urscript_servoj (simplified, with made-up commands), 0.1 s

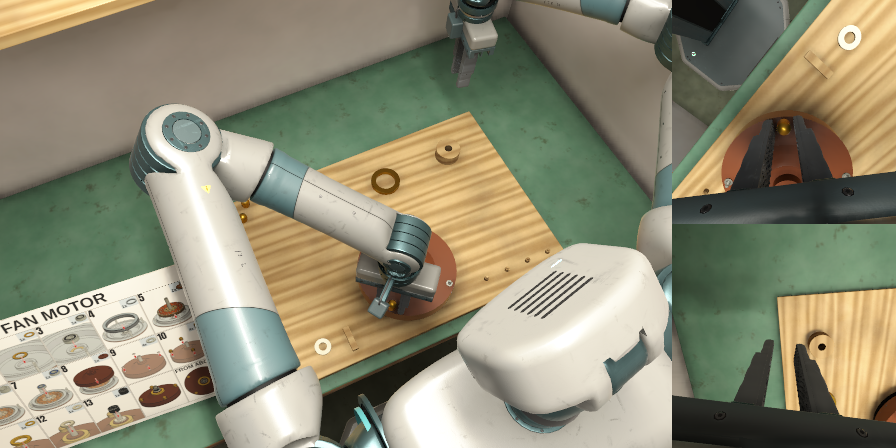R joints 98 44 -102 84 -84 84 -38, 680 -329 177, 0 0 -100, -98 22 0, 27. L joints 102 4 -117 135 79 -64 -90, 326 -5 85, 0 0 -100, 65 76 0, 25. Torso joints 761. Base. Camera 21 214 1128, 42 -16 -89, -41 -91 -3
right: servoj([1.7142, 0.7710, -1.7829, 1.4718, -1.4589, 1.4708, -0.6638])
right: rq_move(202)
left: servoj([1.7775, 0.0731, -2.0430, 2.3606, 1.3855, -1.1088, -1.5733])
left: rq_move(206)
set_torso([0.761])
set_base([0.000, 0.000, 0.0000])

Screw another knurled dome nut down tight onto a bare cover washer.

left: servoj([1.7346, 0.0959, -2.0013, 2.3597, 1.3880, -1.1668, -0.9181])
set_base([0.000, 0.000, 0.0002])
